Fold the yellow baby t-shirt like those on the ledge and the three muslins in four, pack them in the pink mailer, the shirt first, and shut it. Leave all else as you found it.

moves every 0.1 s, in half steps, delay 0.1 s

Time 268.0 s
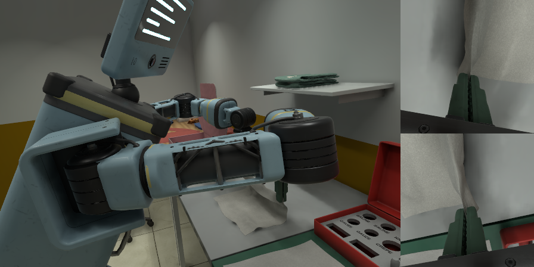C513 R551598419500600500596500528002e538532344 L535598472501600500404501471002e481533526

R458506488 L454504487e489496511
R460512489 L454514487e488506513
R460520489 L456520488
R458526486 L456526488
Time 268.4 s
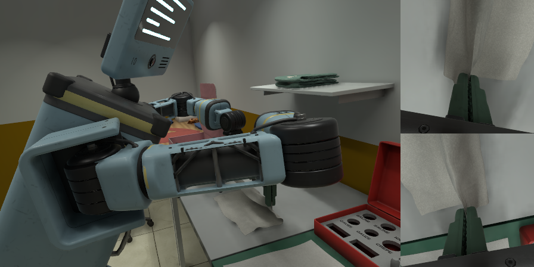C513 R542600417500600500596500528002e538532341 L525600469501600500404501471002e478532529

R456528486 L456528488
R456532488 L456532486
R461534489 L461532489
R471532492 L471532492
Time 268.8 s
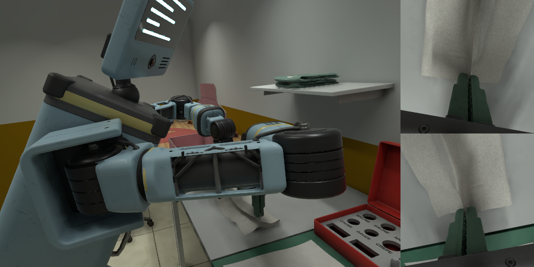C513 R533606414500600500596500528002e538535338 L515606466500600500404500471002e476535531

R487528496e500510500 L487528496
R498524499e500508506 L498524499
R504520501e501506504 L504520501
R504518501 L506518502
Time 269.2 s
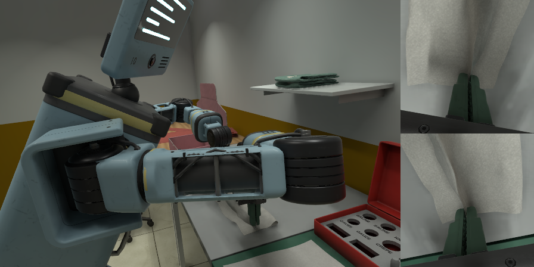C513 R530612413499600500596501528002e538537338 L513612465500600500404500471002e476538531

R506514502 L506512502
R506512502 L506512502
R506508502 L504510501
R504506501 L504506501
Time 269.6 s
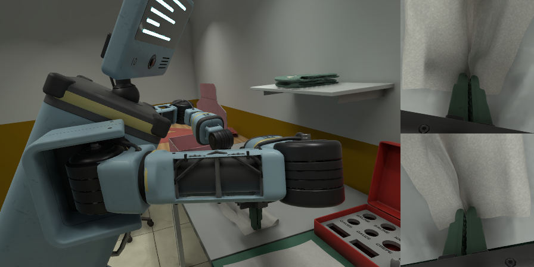C513 R531615413499600500596501528002e538539339 L514615466500600500404500471002e476540531

R502504501
hold
hold
R498504499500500500510 L498504499502500501510
R496504499 L496504499502500501511e502494499
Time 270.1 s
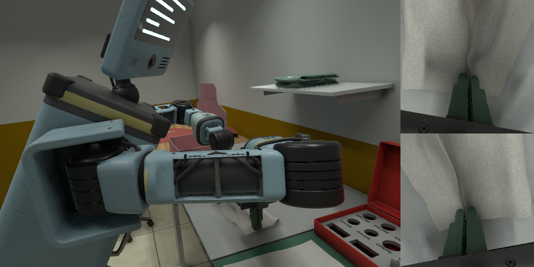C513 R532615413499600500596501528002e538539339 L514615466500600500404500471002e477541531

R494504498 L494504498500500500500
R494504498500500500506 L492504498500500500506
R494504498 L492504498
R495504496500500500505 L492504498500500500506
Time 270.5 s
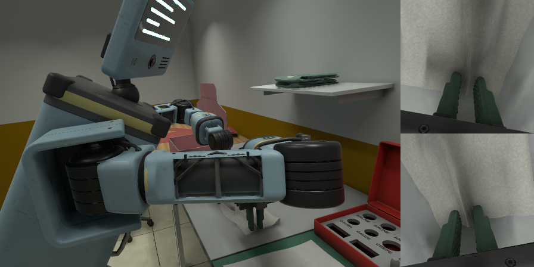C513 R531615413500600500596500528018e538539339 L514615465501600501404501471019e477540530

R493504496 L492504498
R492504498499500502506 L492504500499500502506
R492504498 L492504500
R494504498500500500505 L492504498500500500505
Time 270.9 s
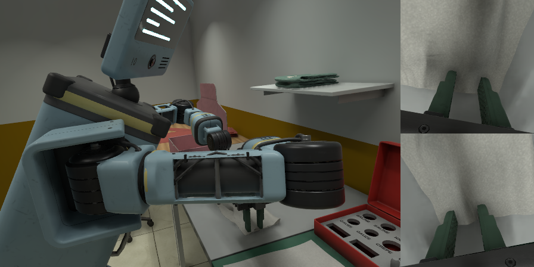C513 R529615413500600500596500528028e538539338 L512615465500600501404501471030e477540531

R493504496 L492504498
R493504496499500502506 L492504498500500500506
R492504498 L492504500
R494504498 L492504500
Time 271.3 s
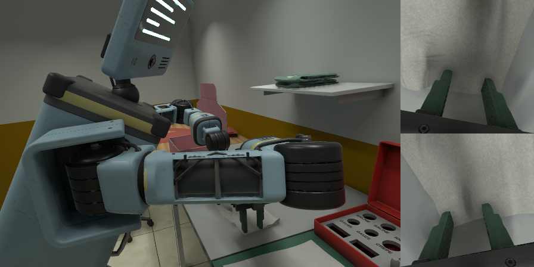C513 R528615412500600501596500529039e538540338 L511615465501600500404501471040e476540531

hold
hold
hold
R499502498 L498502499
R499498498 L498498499
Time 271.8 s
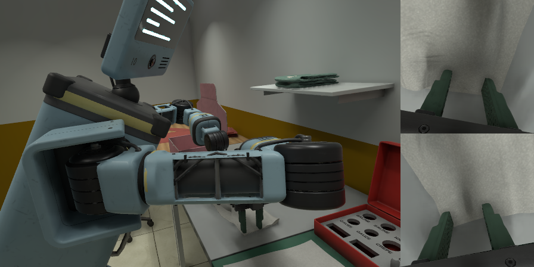C513 R527615412500600501596500529039e538540338 L510615464501600500404501471040e476540531

R499494498 L500494500
R498490499 L501492502
R498488499500502500500 L501490502500502500500
R496488499 L502488501
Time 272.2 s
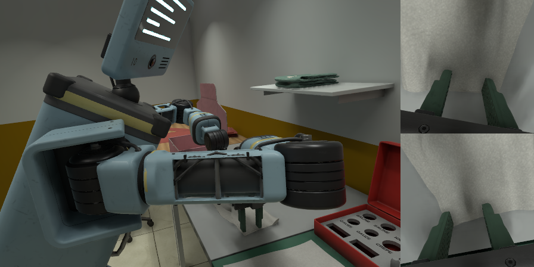C513 R527614412499600500596501528039e538539338 L510614465500600501404500471041e476540531

R496488499500504500500 L504488499500504500500
R496488499 L504488499
R496490499500504500500 L506488502500504500500
R494490498498506499500 L506488502500504500500
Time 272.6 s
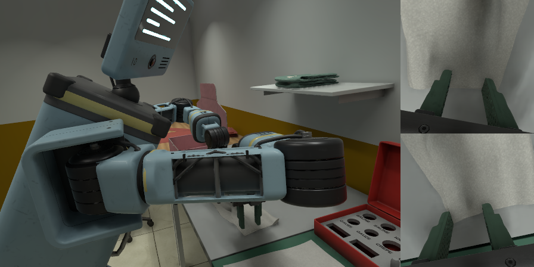C513 R526611412499600500597500526039e538538337 L511611464500600500404500474041e476538531

R494490498498506499500 L506490502500506500500
R492490500500508500503 L508492502500508500500
R487490501502512501500 L515492500500512500500
R485490502500516500500 L519490499500516500500
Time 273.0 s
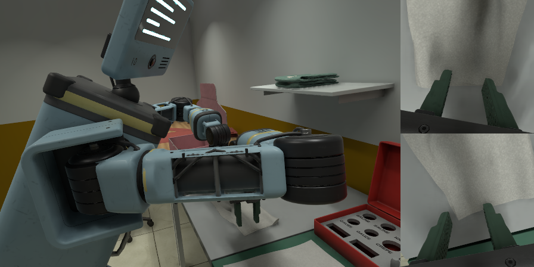C513 R525609412500600500598500520042e538537337 L512609465500600500402500479041e476537531

R482490505500522500500 L524490496500522500500
R478490511502526501500e501490511 L528490495498526501503e512490487
R476492512502530501500 L531490492498530501500
R473492513499532502500 L534492489498534499500
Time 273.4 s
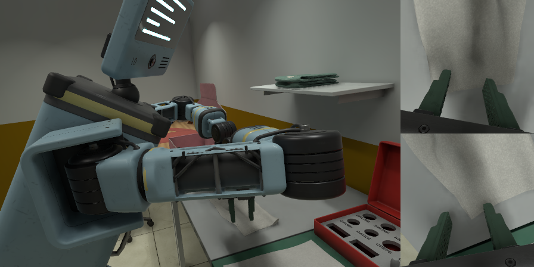C513 R521607413500600501600500503042e538535338 L518607464500600500400500496044e478536529

R474492518499534502500 L533494486498536499500
R478494521502536501500 L533494484498536499500
R479496523502536501500 L531494484498536499500
R479496523502536501500 L530494481499536502500
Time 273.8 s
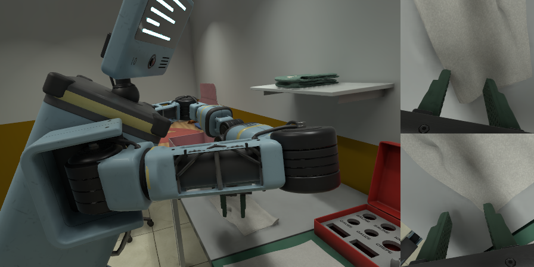C513 R515605417500600502597501477042e538535343 L525605461500600498403500523044e482536525

R483496522500534500500 L526496482499534502500
R488498522500532500500 L521500483498532499500e516498480
R490500520501530498500e499496525 L517502484498530499500e513496485
R490500520501530498500 L515500483498528499500
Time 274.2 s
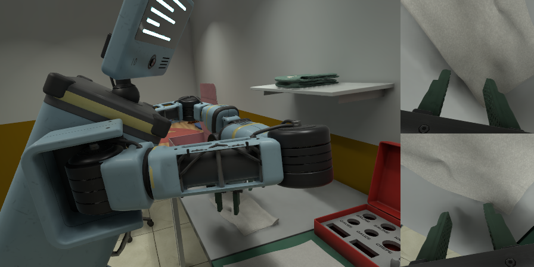C513 R512605422501600503589501454042e538536348 L530605457498600498411500546044e486536520

R492500521502528501500 L515500483498528499500
R495504519502526501500 L513504483499528502500
R497504520500526500500 L511504482499526502500
R497504518500526500500 L509504484500526500500
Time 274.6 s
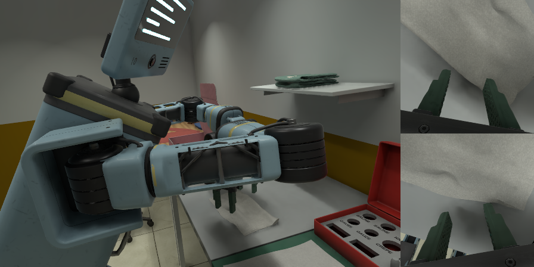C513 R510605426502600503577501436042e538536353 L534605454497600498423499564044e488536516

R497504518501526498500 L508506486498526499500
R499506518501524498500 L506506487498524499500
R500506516500524500500 L506506487499522502500
R500506516500522500500 L506506487499522502500
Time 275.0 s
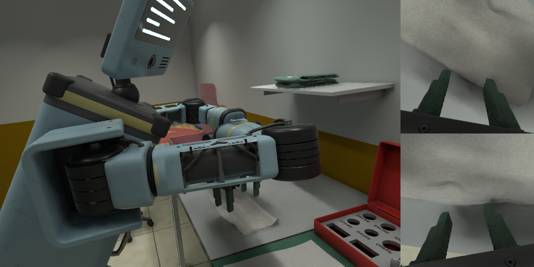C513 R510606430503600503563500423042e538537358 L535606451496600497436500577044e490538513

R502508515500520500500 L504506487500522500500
R503508513500520500500 L501506488500520500500e505498491
R503506511501520498500 L501508490500518500500e505498491
R503506511501518498500 L503508490500516500500e505502491
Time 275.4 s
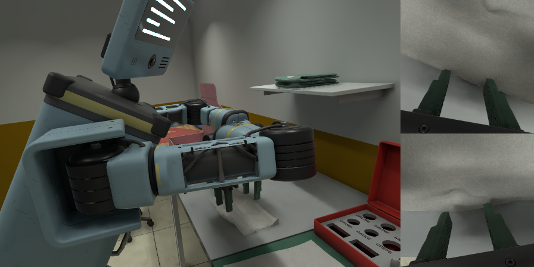C513 R510608433504600502550500414042e538539361 L536608448495600498449499586044e492539510

R503508511500516500500 L500508492499516502500e505504491
R502508509500514500500 L500506492499514502500
R502506507500512500500 L500506494500512500500
R502504507500510500500 L499506496500510500500
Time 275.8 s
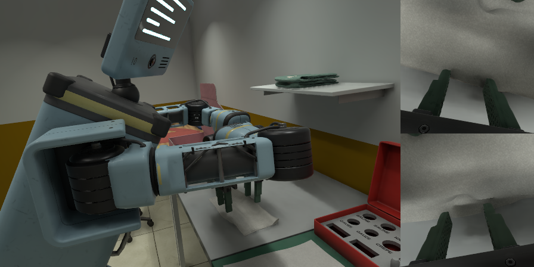C513 R511609435505600502540500408042e537540364 L536609446494600498459499591044e493539508

L501504498500506500500
hold
R500500500
hold
R502502501
R506504502499502504500e500496500 L500508500497500503500
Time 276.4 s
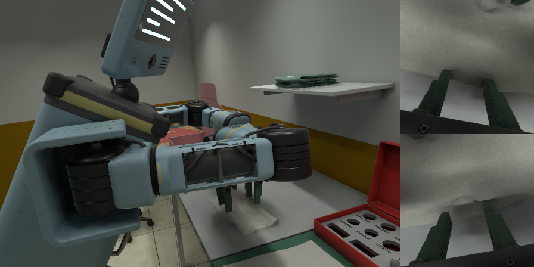C513 R511609436505600502537500407042e537540364 L536610446494600499463499593044e494540508

R512508503498502506500 L502518501496500507500
R515512506499500504500 L504524501
R511516505 L502522501
R507516504 L500516500
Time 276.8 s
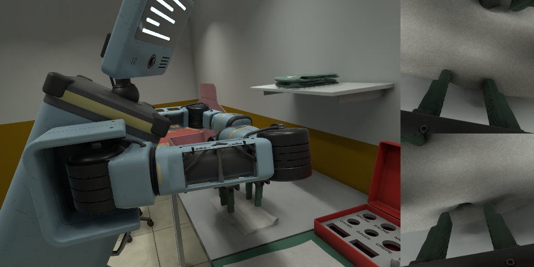C513 R513611437502600501536500407042e537541365 L536613446491600497463500593044e494542507

R502516501 L500510500
R500514500
R498512499
R496506499
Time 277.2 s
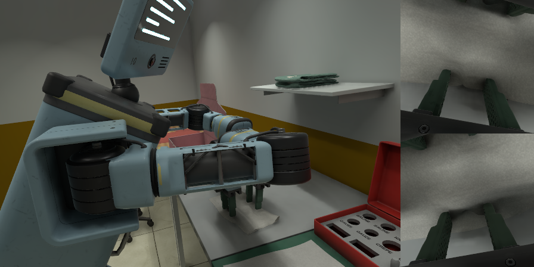C513 R514614437502600501537500407042e537543365 L536615446492600497463500593043e494544507

R492502498
R491502495
R489502495
R489502495
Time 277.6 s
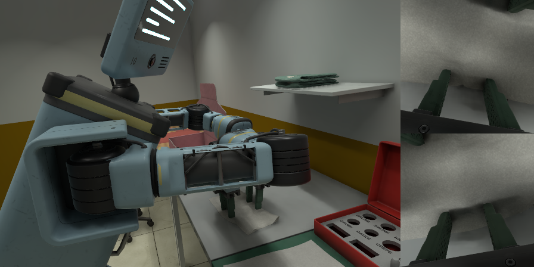C513 R513615437502600501537500407042e537543365 L536615446492600497463500593043e494544507

R491502495501500498500
hold
R498504499
hold
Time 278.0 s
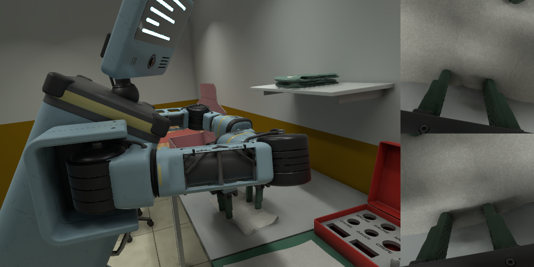C513 R511615436503600501537500407042e537543365 L536615446492600497463500593043e494544507

R498504499500500500497 L500504500500500500495
hold
hold
hold
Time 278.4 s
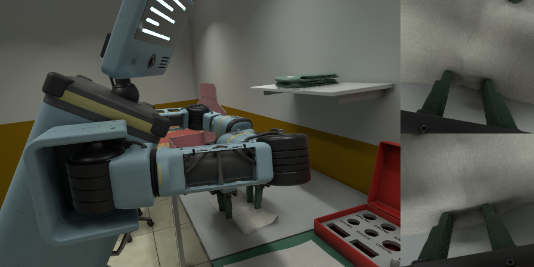C513 R511615436504600501537499407040e537543365 L536615446492600496463500593039e494544507

R500504500502500501495 L499504502499500502496
hold
hold
hold
R500504500499500502496 L499504502502500501496
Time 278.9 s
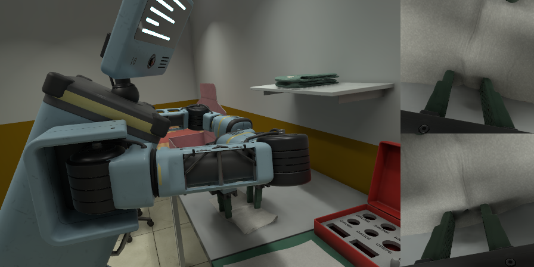C513 R511615436504600502537500407035e537543365 L536615446491600496463500593035e494544507

hold
L502504501500500500500
hold
L499504502
hold
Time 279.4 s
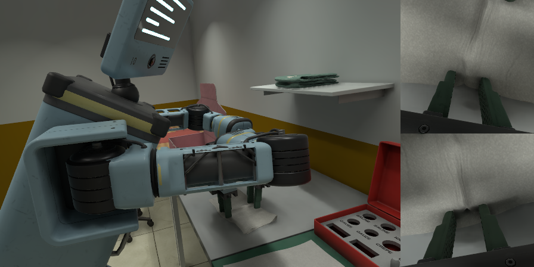C513 R511615436503600501537500407031e537543365 L536615446491600496463500593031e494544507

hold
R500504500502502499500
R500504500504502495500
R498506499505500491500
L501506502
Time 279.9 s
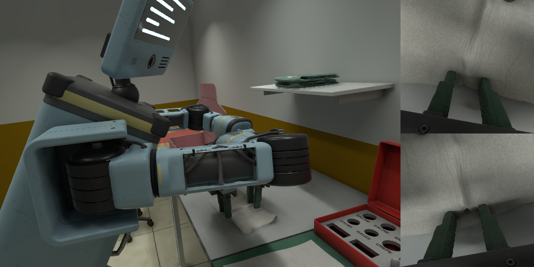C513 R511615436506600503536500407031e537543365 L536615446491600496463500593031e494544507

R498506501501500498496 L501506502500500500496
R499506502
hold
hold
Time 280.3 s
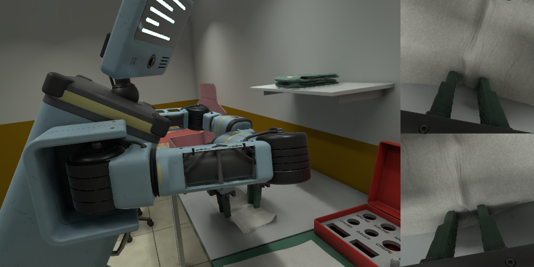C513 R511615436509600503537500407027e537543365 L536615446491600496463501593027e494544507

R500506500502500501495 L500506500502498501495
hold
L499506502500500500500
hold
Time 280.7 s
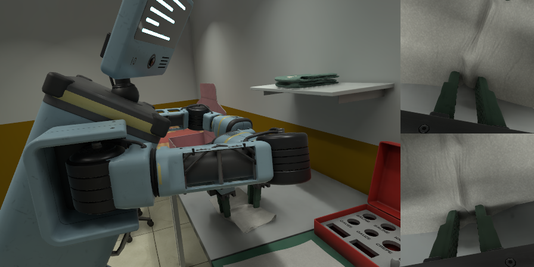C513 R511615436509600504537500407022e537543365 L536615446491600497463500593022e494544507

hold
hold
R500506500499500502497 L501506502502500501497
hold
hold
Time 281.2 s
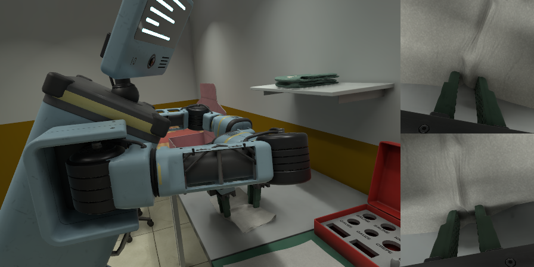C513 R511615436509600503537500407020e537543365 L536615446492600497463500593020e494544507

L499506502
R499506502502500501494 L499506502500500500494
hold
hold
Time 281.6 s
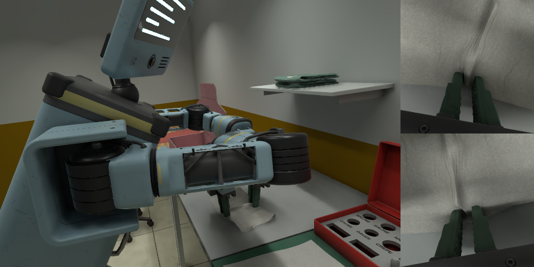C513 R511615436509600504537500407014e537543365 L536615446492600496463500593014e494544507

R500506500
R500506500500500500497 L501506502499500502497
hold
hold
hold
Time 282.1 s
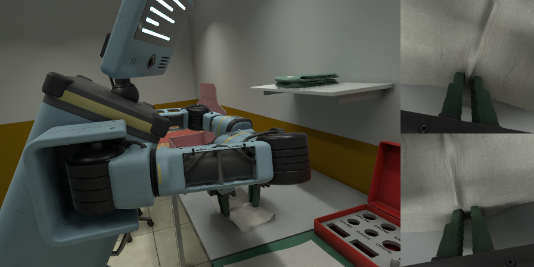C513 R511615436509600504537500407011e537543365 L536615446491600496463500593012e494544507

R499506502499500502494 L499506502502498501494
R499506502499500502494 L499506502502498501494
R500506500 L500506500500500500500
hold
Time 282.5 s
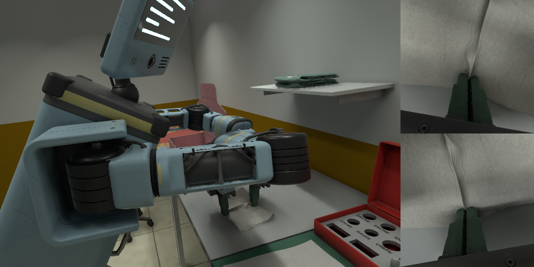C513 R511615436508600503537500407002e537543365 L536615446491600496463500593002e494544507

L499506502500500500495
hold
hold
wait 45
R500502500500500500520 L499502502503500497520
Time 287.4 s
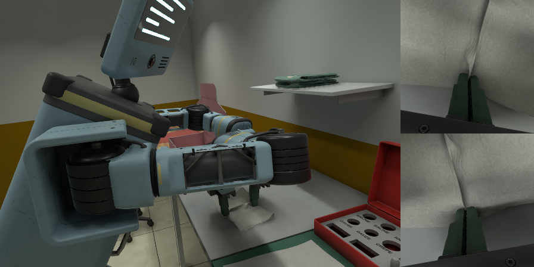C513 R511615436508600503537500407002e537543365 L536615446491600496463500593002e494544507

R500498500500500500540 L499498502504500493540
R502494501 L498494499502500492500
R502490501500500500539 L498488499501500496539
R502486501 L498484499
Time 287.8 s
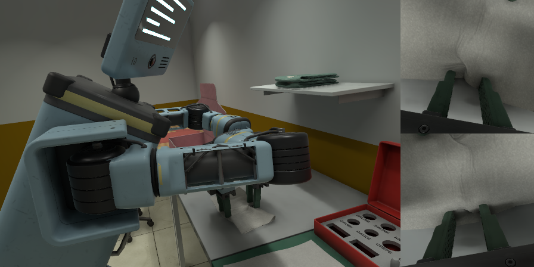C513 R511614436508600503537500407039e537543365 L536614446495600498463500593039e493543508

R502484501 L498484499
R502488501 L498488499
R502492501e499490502 L498492499
R502496501e499492502
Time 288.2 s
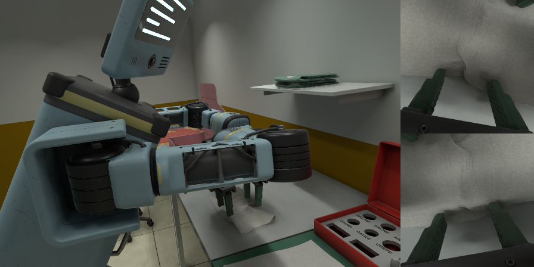C513 R511611436508600503537500407056e537541365 L536611446495600498463500593056e493541508

Re499496502
R500500500 L500500500
hold
R502500501 L500500500499500502500
R506500502499500504500 L500508500495500509500
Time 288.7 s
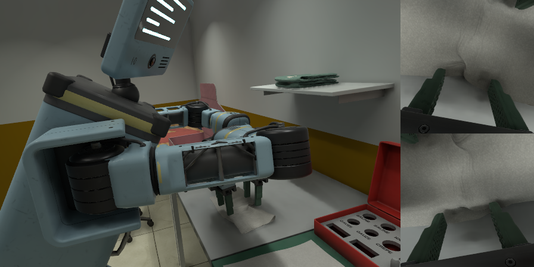C513 R511611436508600503537500407056e537540365 L536611446495600498463500593056e493541508

R511502505496500507500 L501516498494500515500
R513506506496500507500 L500520500497500512500
R513512506 L500518500498500506500e501504496
R508516502 L498514499
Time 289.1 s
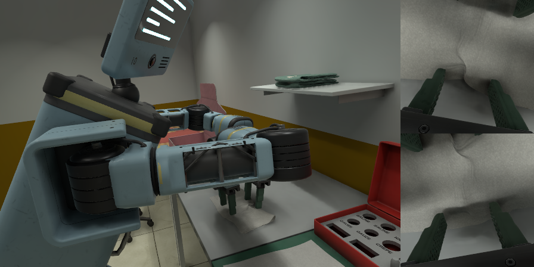C513 R514612437504600501537499407056e537541365 L536614446487599495463499593056e494544507

R502518501 L501508498
R498514499
R498510499
R496506499
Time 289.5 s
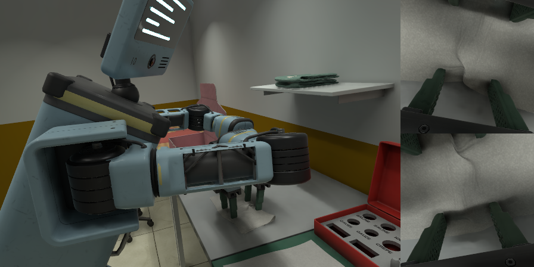C513 R514615437504600501537499407056e537543365 L536615446487599495463500593056e494544506

R492504498
R489504495
R489504495 L500506500501500498500
R491504495 L500506500502500494500
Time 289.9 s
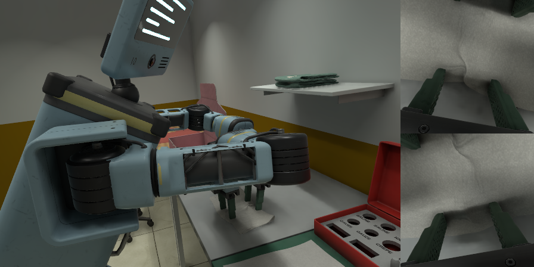C513 R512615437505600501537499407056e537543365 L536615446487599495463500593056e494544506

R491504495 L499506502502500492500
R493504496 L500506500503500490500
R495506496 L500506500505500489500
R496506499500502500500
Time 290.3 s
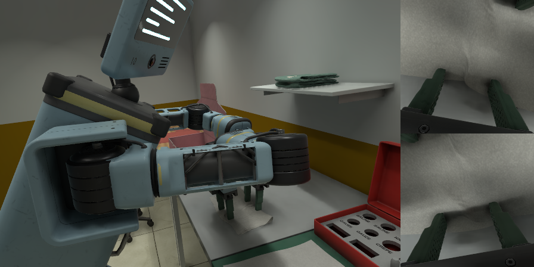C513 R511615436505600501537499407056e537543365 L536615445493600498463500593056e494543507

hold
hold
R499506498499500502497
R499506498501500502493 L499504502500500500493
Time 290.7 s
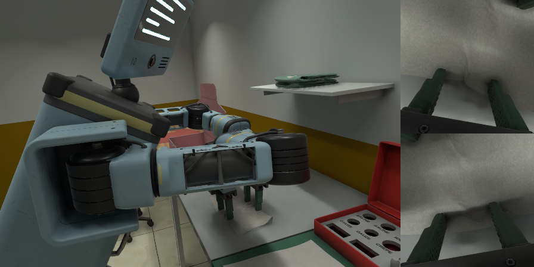C513 R511615436505600501537499407056e537543366 L536615445495600499463500593056e494543507

hold
hold
R498506499500500500500
R498506499500500500497 L500504500498500499497
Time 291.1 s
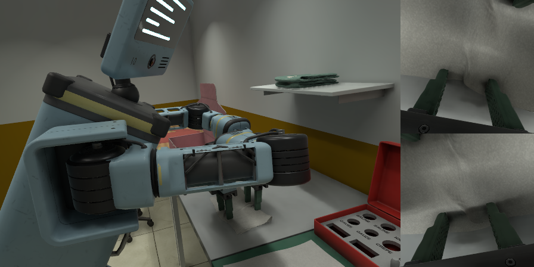C513 R511615436505600501537499407050e537543365 L536615446495600499463499593049e494543507

hold
hold
hold
R500506500502500501496 L500504500500500500496
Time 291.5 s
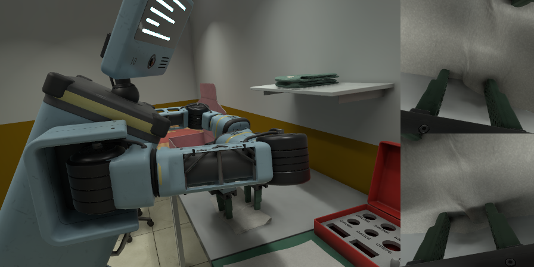C513 R511615436505600501537499407047e537543365 L535615446495600498463500593047e494543508

hold
hold
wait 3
R500506500499500502495 L502504501500500500496
hold
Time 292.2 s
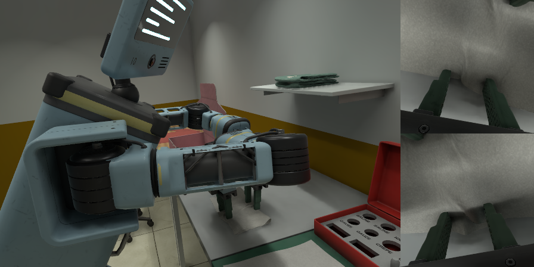C513 R511615436505600501537499407043e537543365 L535615446495600499463500593042e494543507

L500504500
hold
R500506500502500501496 L500504500498500499496
hold
